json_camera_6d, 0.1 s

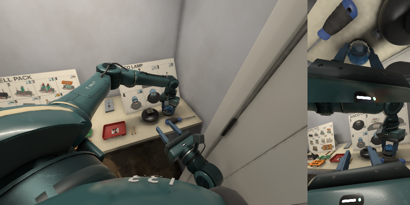R 45 102 430, -54 -54 65, 84 -34 41, 50. L 93 56 670, 0 77 64, -85 -34 40, 57. Base. Head 33 40. Camera 494, 0 -77 -64
{"right": {"position": [0.045, 0.102, 0.430], "rotation": [0.002, -0.766, -0.643, 0.844, -0.343, 0.412], "gripper": 0.050}, "left": {"position": [0.093, 0.056, 0.670], "rotation": [-0.526, 0.544, -0.654, -0.851, -0.337, 0.404], "gripper": 0.057}, "base": [0.000, 0.000, 0.000], "head": [0.583, 0.699]}

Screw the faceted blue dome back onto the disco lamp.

{"right": {"position": [0.045, 0.102, 0.430], "rotation": [0.002, -0.765, -0.644, 0.845, -0.343, 0.411], "gripper": 0.050}, "left": {"position": [0.093, 0.039, 0.656], "rotation": [-0.518, 0.547, -0.657, -0.855, -0.332, 0.398], "gripper": 0.047}, "base": [0.000, 0.000, 0.000], "head": [0.583, 0.699]}
